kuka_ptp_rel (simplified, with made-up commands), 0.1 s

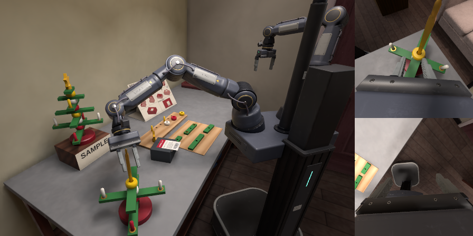R joints -10 11 9 97 -21 79 24, 407 -180 376, 0 0 -100, 0 -100 0, 110. L joints 68 49 -50 59 -4 67 -80, -95 739 190, -67 -14 -73, -20 98 0, 39. Torso joints 576. Base. Camera -653 719 656, 86 -24 -45, -28 -96 -1

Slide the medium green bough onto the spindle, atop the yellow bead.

L: PTP_REL {A1 -0.90, A2 0.29, A3 -0.27, A4 0.32, A5 0.95, A6 3.05, A7 3.50}
